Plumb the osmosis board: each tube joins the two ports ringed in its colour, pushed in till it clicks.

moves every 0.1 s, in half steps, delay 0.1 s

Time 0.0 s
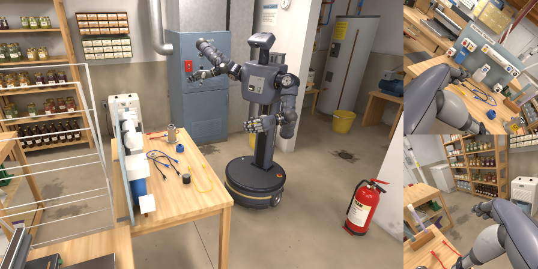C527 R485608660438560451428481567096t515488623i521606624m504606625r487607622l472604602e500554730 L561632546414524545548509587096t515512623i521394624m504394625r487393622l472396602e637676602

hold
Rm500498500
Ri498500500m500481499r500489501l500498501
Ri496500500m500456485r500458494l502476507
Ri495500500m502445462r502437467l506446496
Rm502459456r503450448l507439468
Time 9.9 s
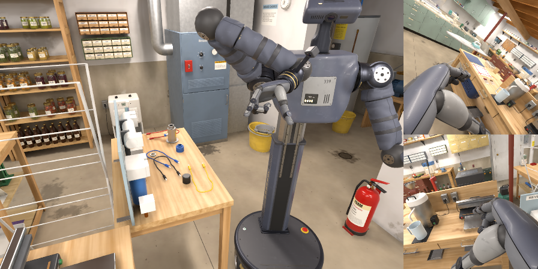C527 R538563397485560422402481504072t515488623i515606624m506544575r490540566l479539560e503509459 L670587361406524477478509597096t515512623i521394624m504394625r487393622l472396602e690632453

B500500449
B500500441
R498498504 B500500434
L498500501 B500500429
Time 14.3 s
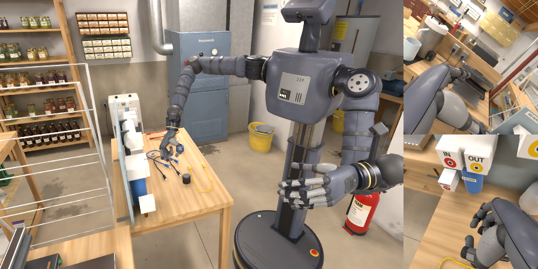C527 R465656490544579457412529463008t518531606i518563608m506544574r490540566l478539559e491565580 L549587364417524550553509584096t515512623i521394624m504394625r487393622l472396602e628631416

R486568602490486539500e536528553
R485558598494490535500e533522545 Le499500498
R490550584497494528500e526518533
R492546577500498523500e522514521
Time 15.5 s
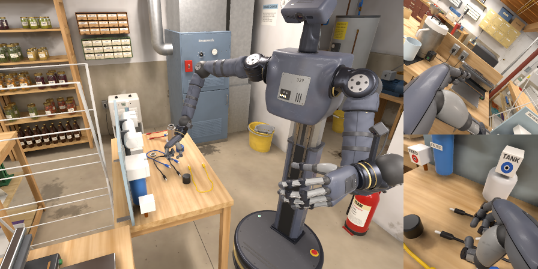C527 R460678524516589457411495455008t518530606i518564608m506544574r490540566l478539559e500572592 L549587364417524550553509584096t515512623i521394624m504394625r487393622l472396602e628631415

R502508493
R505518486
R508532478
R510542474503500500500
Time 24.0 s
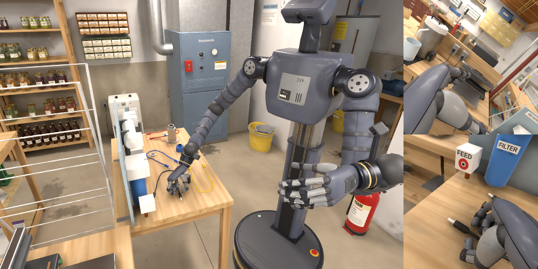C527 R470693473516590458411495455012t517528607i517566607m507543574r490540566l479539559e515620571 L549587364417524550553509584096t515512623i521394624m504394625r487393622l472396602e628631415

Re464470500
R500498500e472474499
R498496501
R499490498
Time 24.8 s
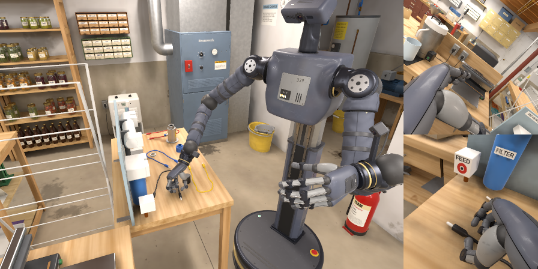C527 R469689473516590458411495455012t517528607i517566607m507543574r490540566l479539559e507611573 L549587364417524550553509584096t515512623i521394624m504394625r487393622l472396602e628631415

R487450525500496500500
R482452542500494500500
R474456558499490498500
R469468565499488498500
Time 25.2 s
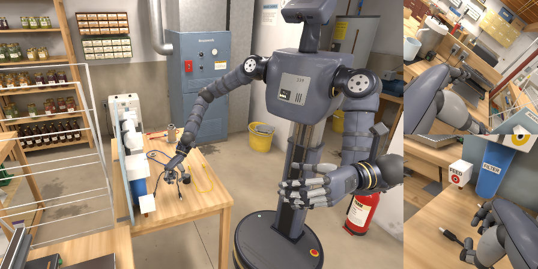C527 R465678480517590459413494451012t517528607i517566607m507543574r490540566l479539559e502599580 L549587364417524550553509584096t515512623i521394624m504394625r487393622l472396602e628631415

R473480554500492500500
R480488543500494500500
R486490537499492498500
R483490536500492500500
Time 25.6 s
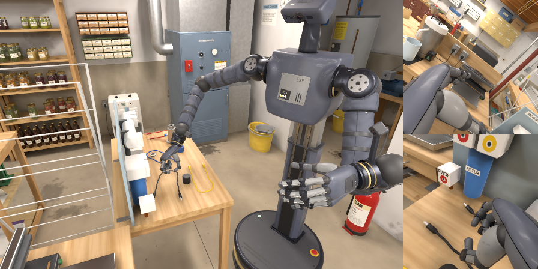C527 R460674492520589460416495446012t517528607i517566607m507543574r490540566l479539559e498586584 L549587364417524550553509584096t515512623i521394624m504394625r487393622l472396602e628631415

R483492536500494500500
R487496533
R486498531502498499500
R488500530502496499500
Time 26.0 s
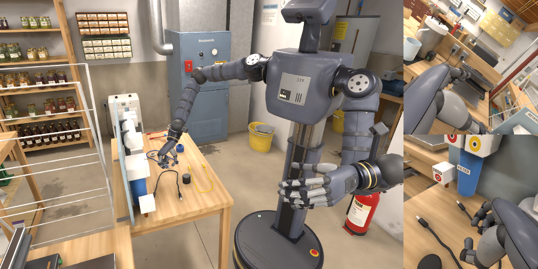C527 R457672499522589460418494443012t517528607i517566607m507543574r490540566l479539559e494576582 L549587364417524550553509584096t515512623i521394624m504394625r487393622l472396602e628631415

R487496528500494500500
R489498529
R489498529502496499500
R482504545502492499500e496486495
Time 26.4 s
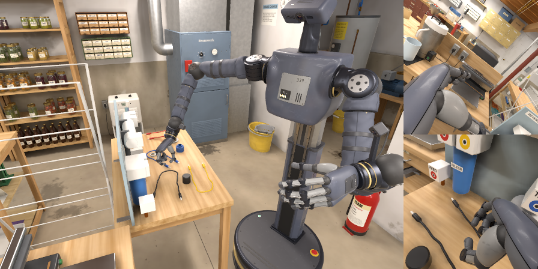C527 R454672505523589461420494440012t517528607i517566607m507543574r490540566l479539559e491570580 L549587364417524550553509584096t515512623i521394624m504394625r487393622l472396602e628631415

R469510567500488500500
R463516585500488500500
R459518588500486500500e498514491
R461520586499486498500
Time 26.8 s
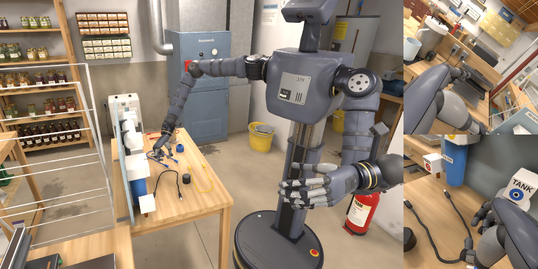C527 R447674520526589463425494434012t517528607i517566607m507543574r490540566l479539559e491570578 L549587364417524550553509584096t515512623i521394624m504394625r487393622l472396602e628631416

R463520582499488498500
R469514565500490500500
R479510544500492500500
R488506524
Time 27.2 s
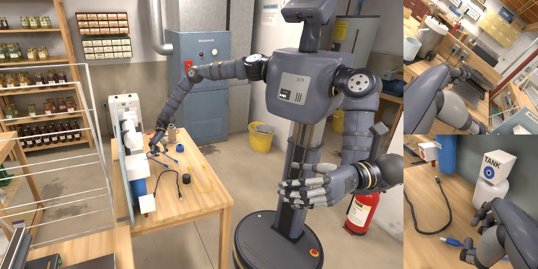C527 R440677536530589465432495427012t517528607i517566607m507543574r490540566l479539559e490578573 L549587364417524550553509584096t515512623i521394624m504394625r487393622l472396602e628631416

hold
hold
hold
R503508498
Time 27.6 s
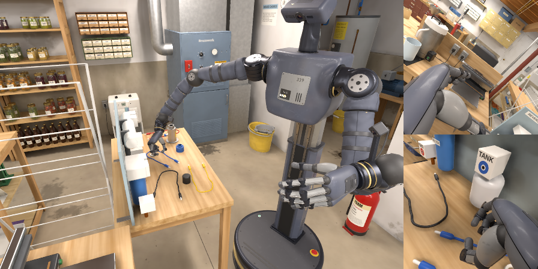C527 R439678538531589465432495426012t517528607i517566607m507543574r490540566l479539559e490579573 L549587364417524550553509584096t515512623i521394624m504394625r487393622l472396602e628631416

R508518491501498502500
R514530482501496502500
R519538475500496500500
R518544478500496500500
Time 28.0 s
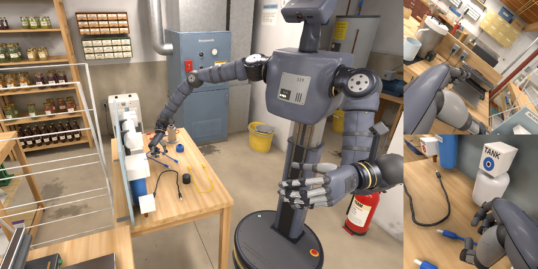C527 R441683536531589467434495425012t517528607i517566607m507543574r490540566l479539559e490583570 L549587364417524550553509584096t515512623i521394624m504394625r487393622l472396602e628631416

R514544482500496500500
R507538489
R502530496
R499520498
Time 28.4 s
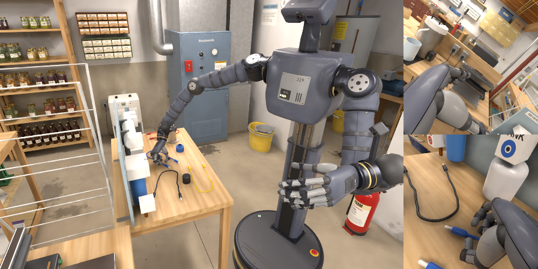C527 R444692532532589467436495424012t517528607i517566607m507543574r490540566l479539559e491592565 L549587364417524550553509584096t515512623i521394624m504394625r487393622l472396602e628631416

R499510498
hold
R502504499
hold
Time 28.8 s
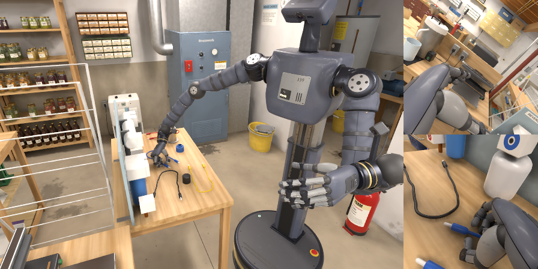C527 R443693532531589467435495424011t518528606i517566607m507543574r490540566l479539559e492594564 L550587364417524550553509584096t515512623i521394624m504394625r487393622l472396602e628631416

hold
Rt499504500i500496500
hold
Ri501495500
Rt500503501i501495500
R500502500i500495500
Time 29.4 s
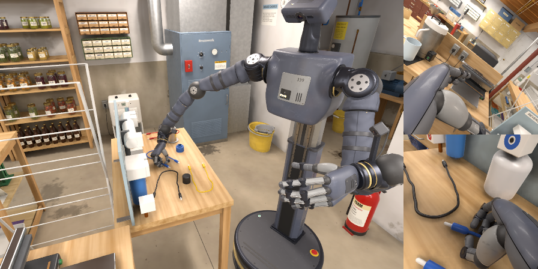C527 R444693532531589467435495424005t518532606i518560608m507543574r490540566l479539559e492594564 L550587364417524550553509584096t515512623i521394624m504394625r487393622l472396602e628631416

Rt499502501i500495500
Rt499503500i500495500
Rt499503500i501495500
Rt499503500i501495500
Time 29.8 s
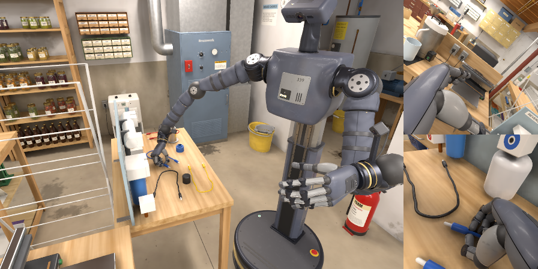C527 R443693532531589467435495424000t518535606i519554608m507543574r490540566l479539559e492594564 L549587364417524550553509584096t515512623i521394624m504394625r487393622l472396602e628631416

Rt499503500i501495499
Rt499504500i500495499
Rt499500500i500499499
Rt500509495i502491494m500500499r500500499l500500499
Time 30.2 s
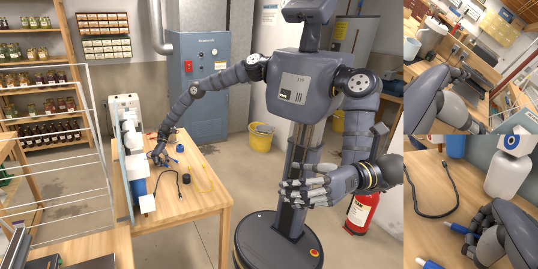C527 R443693532531589467435495424000t518535607i519553609m507543574r490540566l479539559e492594564 L550587364417524550553509584096t515512623i521394624m504394625r487393622l472396602e628631416

Rt501518490i504484488m500500497r500500497l501500497
Rt502523485i505479483
Rm500500497r500500497l501501497
Rm500500497r500500497l501501497
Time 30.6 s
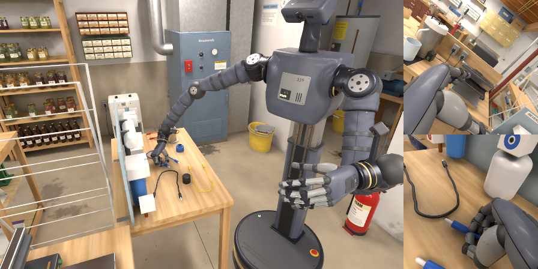C527 R443694532531589467435495424000t519536606i519552608m507544571r490540563l479539556e492594564 L549587364417524550553509584096t515512623i521394624m504394625r487393622l472396602e628631416

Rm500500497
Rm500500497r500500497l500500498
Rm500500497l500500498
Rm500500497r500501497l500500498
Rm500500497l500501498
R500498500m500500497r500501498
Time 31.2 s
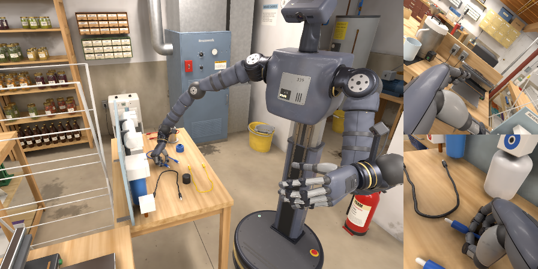C527 R443694532531589467435495424000t519537606i519552608m507544566r490541558l479540552e492594564 L549587364417524550553509584096t515512623i521394624m504394625r487393622l472396602e628631416

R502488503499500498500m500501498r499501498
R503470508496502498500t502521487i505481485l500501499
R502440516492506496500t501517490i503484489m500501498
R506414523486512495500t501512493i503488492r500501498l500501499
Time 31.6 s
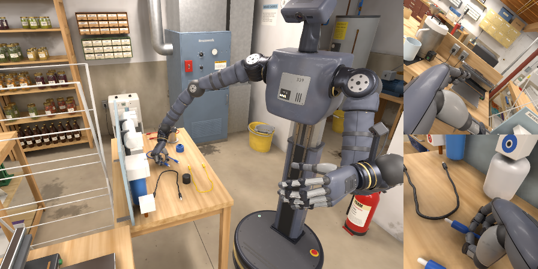C527 R444689533532588465435494425000t519537606i519552608m507545563r490542556l478541551e491586569 L549587364417524550553509584096t515512623i521394624m504394625r487393622l472396602e628631416

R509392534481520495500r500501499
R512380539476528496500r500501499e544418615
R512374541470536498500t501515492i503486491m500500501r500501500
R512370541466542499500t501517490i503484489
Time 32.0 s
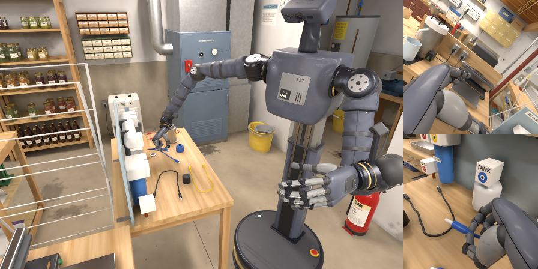C527 R445665540526581447422485439000t519536606i519552608m507545561r490543555l478542550e500568593 L549587364417524550553509584096t515512623i521394624m504394625r487393622l472396602e628632415

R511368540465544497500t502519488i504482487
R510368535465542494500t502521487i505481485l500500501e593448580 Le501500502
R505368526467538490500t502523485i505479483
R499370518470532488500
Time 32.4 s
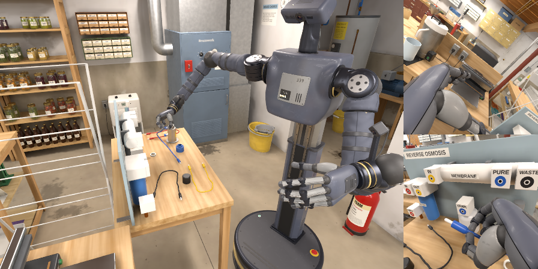C527 R447636547507563423407476472000t518537606i519552608m507545562r490543555l478542551e520556611 L549586364417524550553509584096t515512623i521394624m504394625r487393622l472396602e628631415

R493370508472526487500
R487368500473522485500
R481368492478518484500
R479370489479516486500
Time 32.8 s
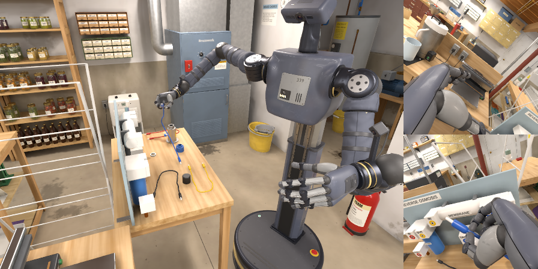C527 R445606548496546411402483495000t518537606i519552608m507545562r490543556l478542551e533546615 L549587364417524550553509584096t515512623i521394624m504394625r487393622l472396602e628632415

R477376487482516486500
R480384490487516490500
R487410493491512495500
R492440496493508498500
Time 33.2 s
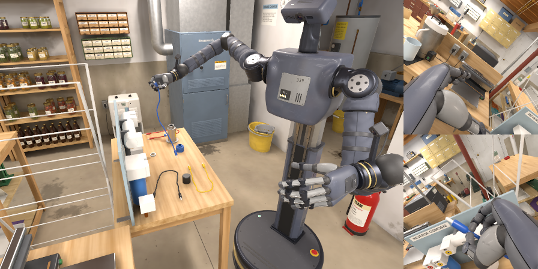C527 R440580546489537408401492508000t518537606i519552608m507545562r490543556l478542551e537534614 L549587364417524550553509584096t515512623i521394624m504394625r487393622l472396602e628632415

R496472501
R498492501
hold
R500500500t502519488i504482486
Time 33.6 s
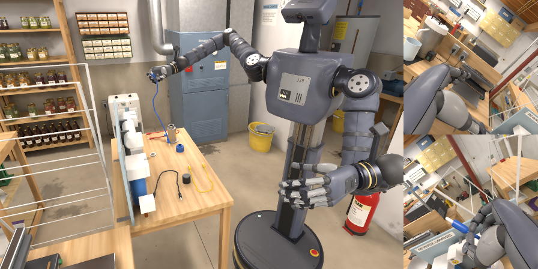C527 R439574546488535407401493511000t518537606i519552608m507545562r490543556l478542551e538532614 L549587364417524550553509584096t515512623i521394624m504394625r487393622l472396602e628632415

Rt501515491i503486490m500501499r500501499l500500499
Rt500511494i502489493
hold
Rl501500500
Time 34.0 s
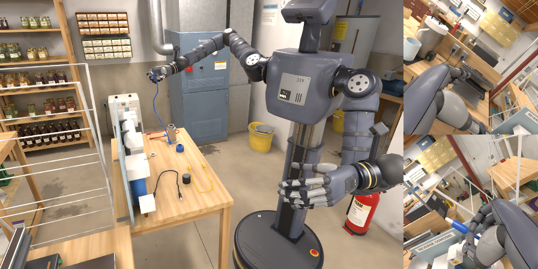C527 R439574546488535407401493511000t519537607i520552608m507546562r490544555l477542550e538533614 L549587364417524550553509584096t515512623i521394624m504394625r487393622l472396602e628632415

Rt500511494m500499501r500499501
hold
hold
hold
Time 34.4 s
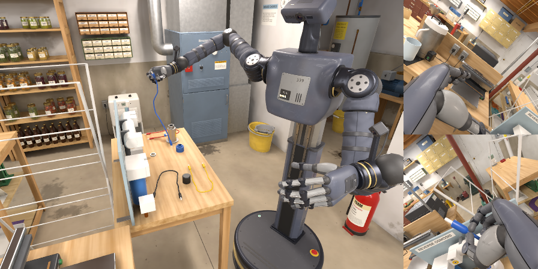C527 R439574546488535407401493511000t519537607i520552608m507545562r490543556l478542550e538533614 L549587364417524550553509584096t515512623i521394624m504394625r487393622l472396602e628632415

hold
hold
hold
hold
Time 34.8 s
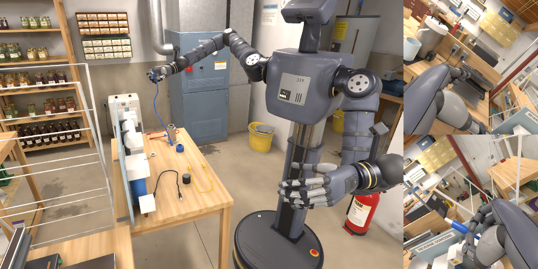C527 R439574546488535407401493511000t519537607i520552608m507545562r490543556l478542550e538533614 L549587364417524550553509584096t515512623i521394624m504394625r487393622l472396602e628632415

Rl500500501
hold
hold
hold
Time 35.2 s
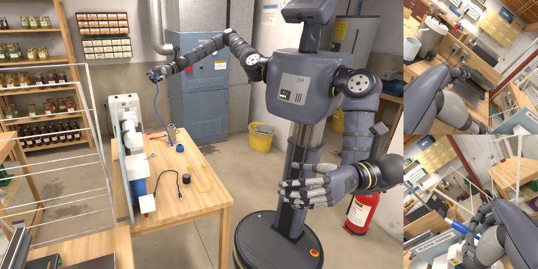C527 R439574546488535407401493511000t519537607i520552608m507545562r490543556l478542551e538533614 L549587364417524550553509584096t515512623i521394624m504394625r487393622l472396602e628632415

hold
hold
hold
hold
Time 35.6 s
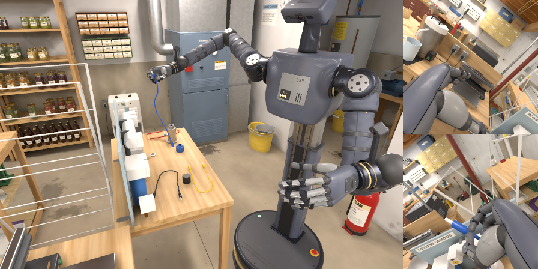C527 R439574546488535407401493511000t519537607i520552608m507545562r490543556l478542551e538533614 L549587364417524550553509584096t515512623i521394624m504394625r487393622l472396602e628632415

hold
hold
hold
hold
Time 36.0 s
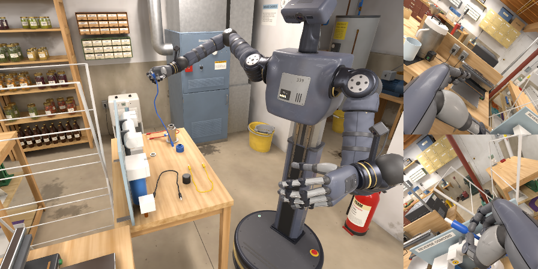C527 R439574546488535407401493511000t519537607i520552608m507545562r490543556l478542551e538533614 L549587364417524550553509584096t515512623i521394624m504394625r487393622l472396602e628632415

hold
hold
hold
hold
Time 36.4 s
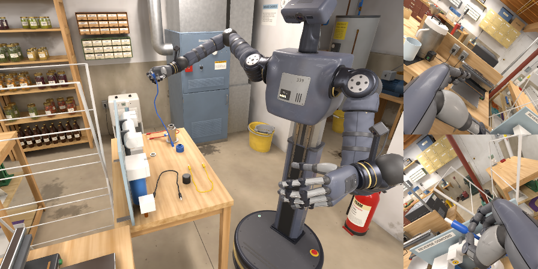C527 R439574546488535407401493511000t519537607i520552608m507545562r490543556l478542551e538533614 L549587364417524550553509584096t515512623i521394624m504394625r487393622l472396602e628632415

hold
hold
R500500500502502499500
R499500498500504497500
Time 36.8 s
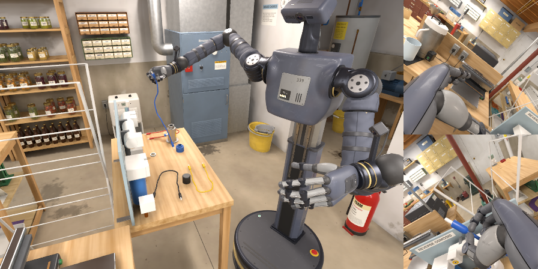C527 R439574546487535407401493511000t519537607i520552608m507545562r490543556l478542551e538532614 L549587364417524550553509584096t515512623i521394624m504394625r487393622l472396602e628632415

R499500496500506497500
R499502493500508497500
R500502490501512494500
R500502490502516493500
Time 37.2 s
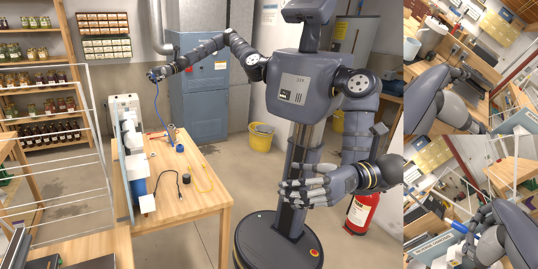C527 R439575545483535408401495516000t519537607i520552608m507545562r490543556l478542551e539533614 L549587364417524550553509584096t515512623i521394624m504394625r487393622l472396602e628632415

R499502488501520492500
R499504488501524492500
R501506489503528490500
R501506489501532489500
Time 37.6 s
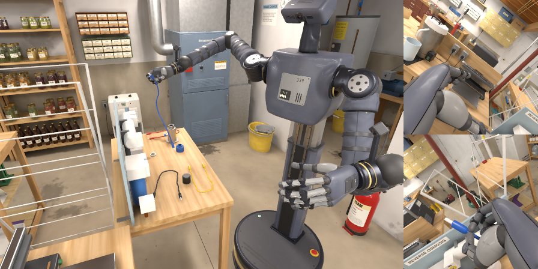C527 R438576542471538412405501532000t519537607i520552608m507545562r490543556l478542551e541542617 L549587364417524550553509584096t515512623i521394624m504394625r487393622l472396602e628632415

R500508490503536488500
R499512493504540489500
R502522496506542488500
R504530502507542489500t500514492i502487491
